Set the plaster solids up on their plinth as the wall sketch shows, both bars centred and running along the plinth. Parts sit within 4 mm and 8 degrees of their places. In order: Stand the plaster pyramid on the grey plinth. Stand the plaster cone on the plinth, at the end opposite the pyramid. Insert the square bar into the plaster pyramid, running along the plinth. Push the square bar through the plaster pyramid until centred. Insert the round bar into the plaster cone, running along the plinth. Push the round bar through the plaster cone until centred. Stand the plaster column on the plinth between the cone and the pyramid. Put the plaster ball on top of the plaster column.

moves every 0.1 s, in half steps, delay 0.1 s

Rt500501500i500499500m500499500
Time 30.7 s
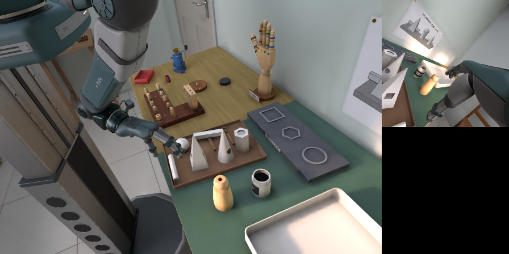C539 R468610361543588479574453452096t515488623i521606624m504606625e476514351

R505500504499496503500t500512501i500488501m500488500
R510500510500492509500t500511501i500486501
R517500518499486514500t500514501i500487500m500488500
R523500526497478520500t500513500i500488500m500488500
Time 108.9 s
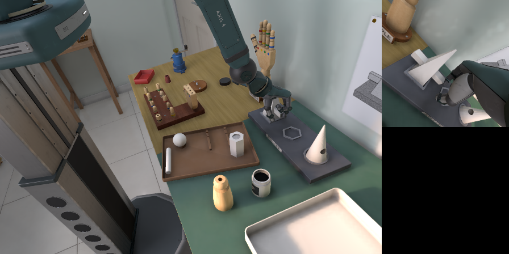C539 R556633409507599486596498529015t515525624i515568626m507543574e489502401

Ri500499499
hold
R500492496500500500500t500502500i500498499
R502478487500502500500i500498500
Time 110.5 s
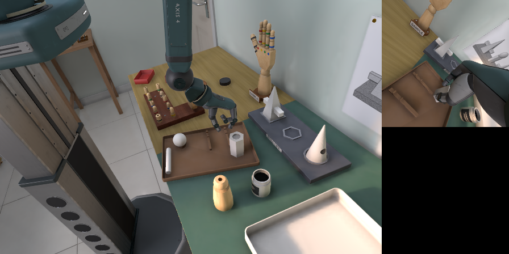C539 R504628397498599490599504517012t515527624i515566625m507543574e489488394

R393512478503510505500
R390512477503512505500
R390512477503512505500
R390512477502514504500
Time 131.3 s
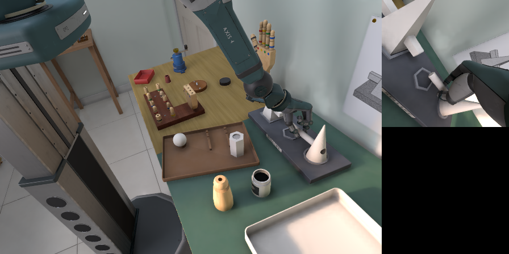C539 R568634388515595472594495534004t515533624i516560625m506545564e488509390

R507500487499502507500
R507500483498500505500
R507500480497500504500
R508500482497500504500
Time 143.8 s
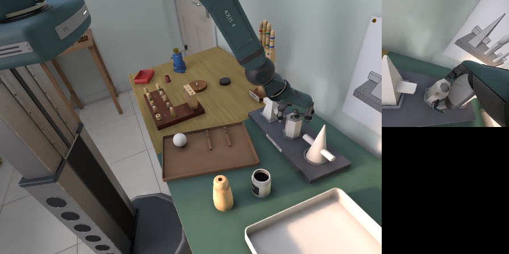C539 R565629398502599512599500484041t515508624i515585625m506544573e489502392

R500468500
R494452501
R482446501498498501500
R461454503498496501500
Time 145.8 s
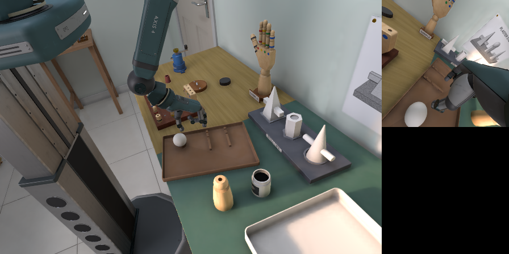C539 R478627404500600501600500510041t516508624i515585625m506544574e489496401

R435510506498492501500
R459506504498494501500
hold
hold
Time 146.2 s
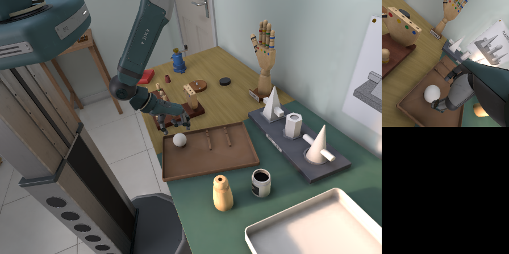C539 R469629405501600499599500514041t516508624i515585625m506544574e489502403

hold
R500500500
R500502500
R500514500
R501530502
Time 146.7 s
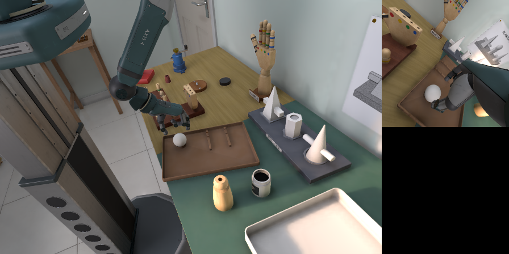C539 R469630405500600499599500514041t516508624i515585625m506544574e489503404

R501542502
R501544502
R501538502
R500528500500502500500
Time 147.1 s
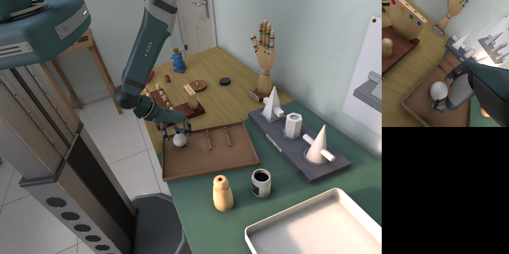C539 R469639405500600500599500514041t516508624i515585625m506544574e487511404

R498514501
R500504500500500500500
hold
hold
hold
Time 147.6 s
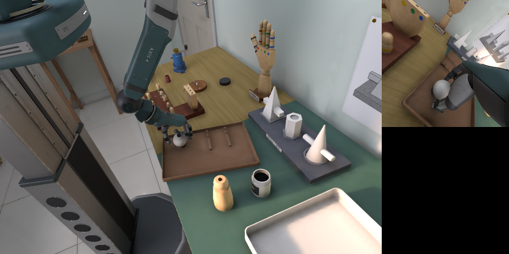C539 R469641405500600500599500514041t516508624i515585625m506544574e487513404

Rt500505500i501495500
hold
Ri500495500
Rt500504500i500495500
Ri500495500
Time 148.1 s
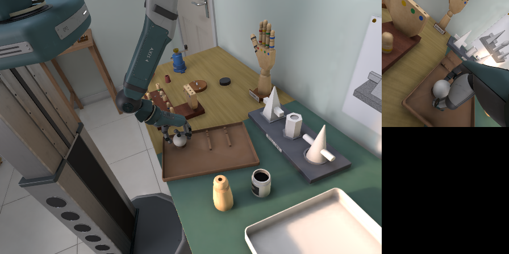C539 R469641405500600500599500514033t516513624i515579625m506544574e487513404

Rt500503500i500495500
Rt500504500i499500500
Rt499500500i500499500
Rt500506499i501492499m500500499
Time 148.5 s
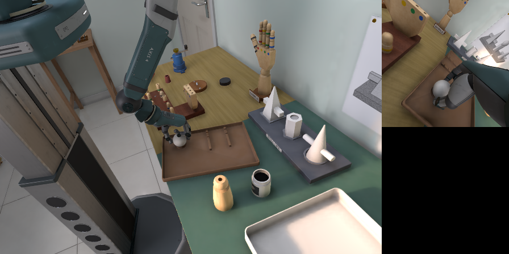C539 R469641405500600500599500514030t515515625i515577625m506544574e487513404

Rt501513498i502485497m500500497
R500496500t501518497i502481496
R500480500m500500497
R500464500t501519497i502482497m500500497
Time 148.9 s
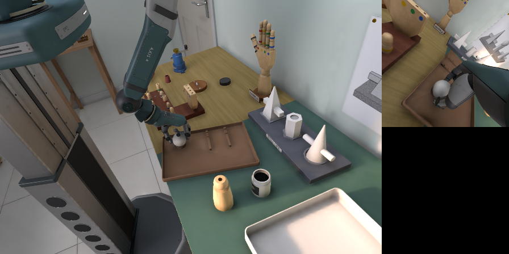C539 R469639405500600500599500514028t515516624i515574625m506544571e487511404

R500458500m500500497
R500462500i502482496m500500497
R500476500
Rm500500497
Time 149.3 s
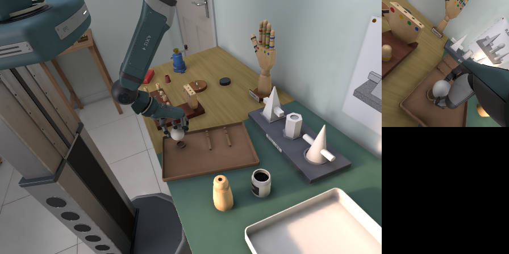C539 R469632405500600500599500514028t515516624i515574625m506544567e488505404

hold
Rm500500497
hold
hold
R520496499500502500500m500501499
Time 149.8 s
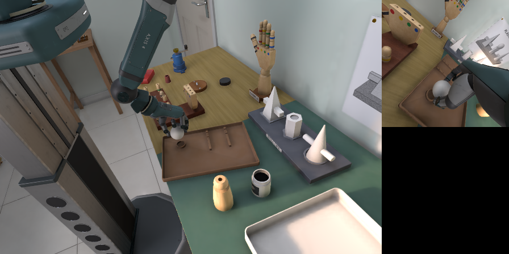C539 R469632405500600500599500514028t515516624i515574625m507544564e488505404

R544490497500504500500
R572484495500506500500
R589480493500506500500
R598478493500506500500
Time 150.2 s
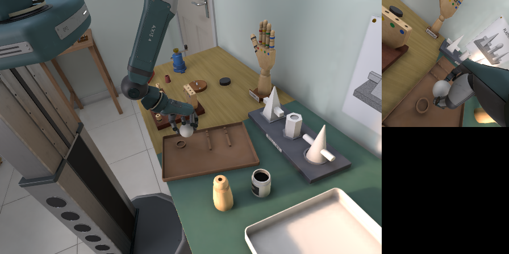C539 R483629404500600500599500510028t515516624i515574625m506545563e489495401

R603476492500506500500
R604476491500506500500
R604476491
R604476491500504500500
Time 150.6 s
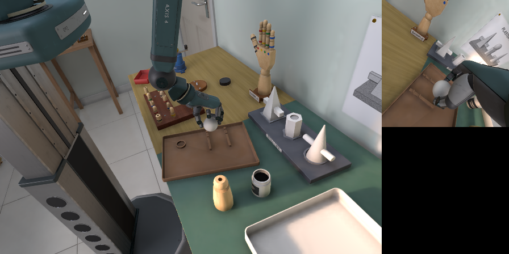C539 R504624403500600500600500506028t515516624i515574625m506545563e489484398

R604476491500504500500
R604476491
R603476492500502500500
R603476492500502500500
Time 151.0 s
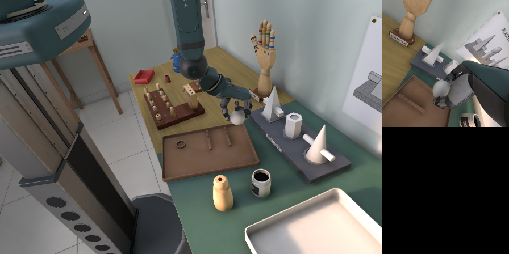C539 R527619401499600500600501504028t515516624i515574625m506545563e488479396

R604476491499502498500
R604478491499502498500
R603482492
R601490493502502499500
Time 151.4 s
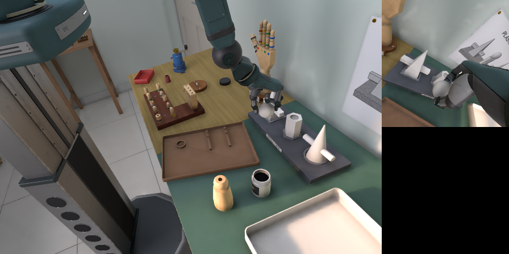C539 R549615399499600500600501503028t515516624i515574625m506545563e489480394

R594498493502504499500
R570508494
R544516497
R521512498t502520496
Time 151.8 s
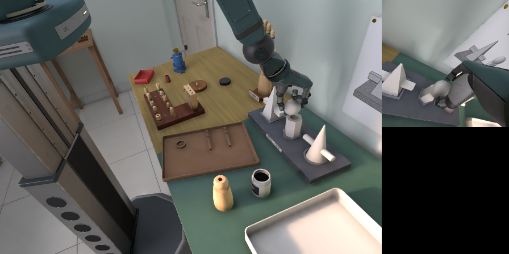C539 R565616399499600500600501501028t515516624i515574625m506545563e490489394

hold
hold
hold
R499506498
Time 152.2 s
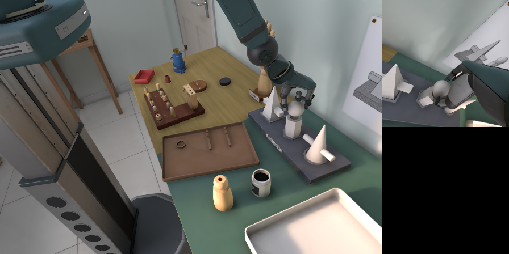C539 R565617398500600500600500501028t516516624i515574625m506545563e490490393

R497514499499500498500
R497516499
R497512499
hold
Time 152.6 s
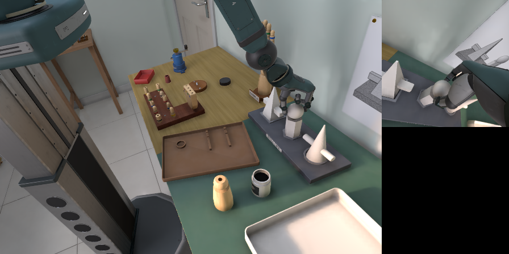C539 R565620398500600500600500501028t516516624i515574625m506545563e490492393

R500502500
hold
hold
Rt501514498i501486498
Rt500505499i500495499
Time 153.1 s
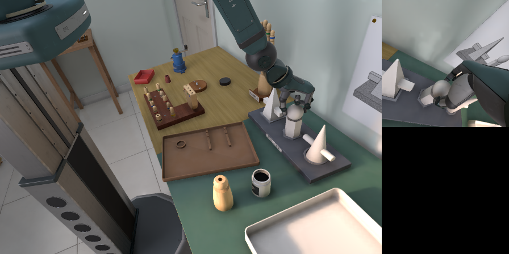C539 R565620398500600500600500501028t516516624i515575625m506545563e490493393

Rt500499500i500501500
Rt500497500i500503500
Rt500495500i500504500
Rt500484500i501516500m500499505
Rt500488500i501514500m500499506
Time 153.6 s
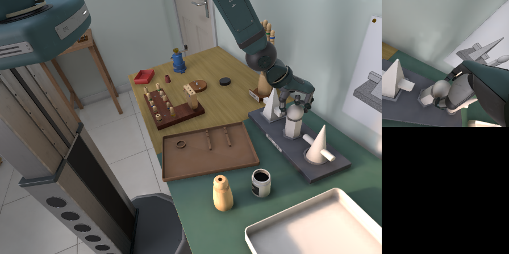C539 R565620398500600500600500501035t515512624i515579625m506545563e490493393

Rm500500506
Rt500499500i500502500m500500506
Rm500500505
R500496500
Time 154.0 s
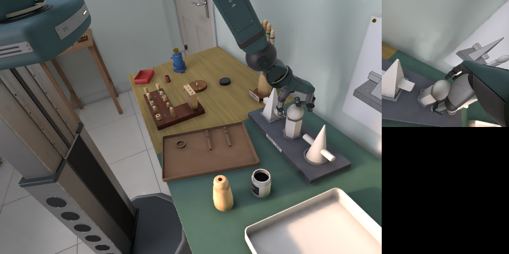C539 R565620398500600500600500501051t515502624i515592626m507544571e490493393

R500480500m500500502
R499460498
R492446493497498499500
R482442483496498497500
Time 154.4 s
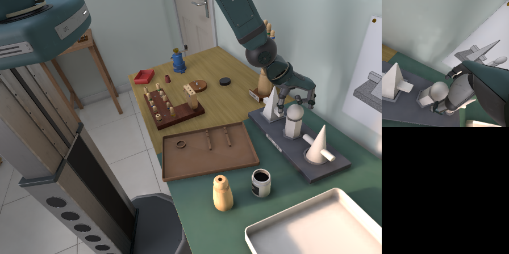C539 R565614398501600500600499501050t515502625i515592626m506544574e489485393

R462452464493498495500
R442464447490498494500
R431470435489498492500
R430470433486498491500
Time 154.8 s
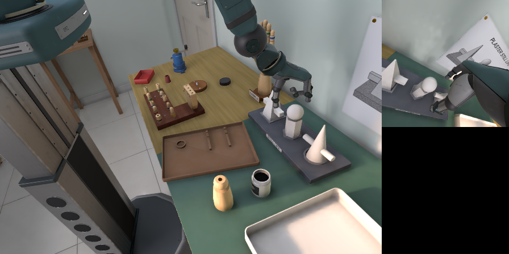C539 R556605389505600494600495503050t515502625i515592626m506544574e487472388

R430472433486498491500
R435474438487498493500
R448480451488500495500
R466486466492500498500
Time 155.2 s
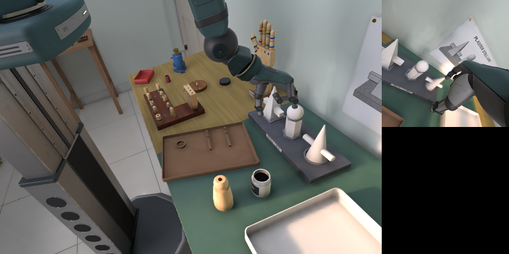C539 R543599377511598486599490505050t515502625i515592626m506544574e484465382

R482494480
hold
R499500498500500500500
hold
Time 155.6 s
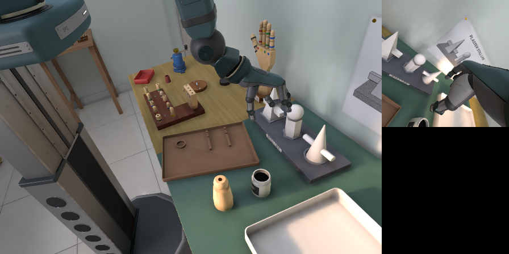C539 R539597372512598482599488505050t515502625i515592626m506544574e483463380

hold
hold
hold
hold
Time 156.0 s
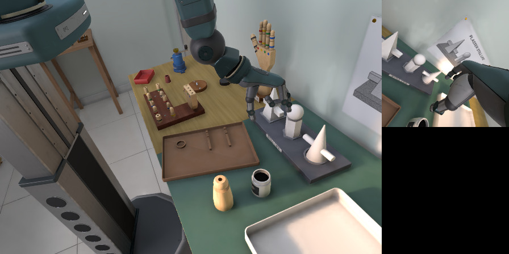C539 R539597372512598482599488505050t515502625i515592626m506544574e483463380

hold
hold
hold
hold
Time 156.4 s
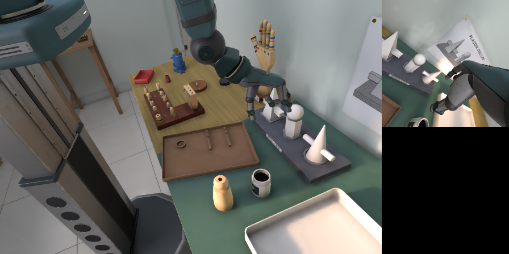C539 R539597372512598482599488505050t515502625i515592626m506544574e483463380

done
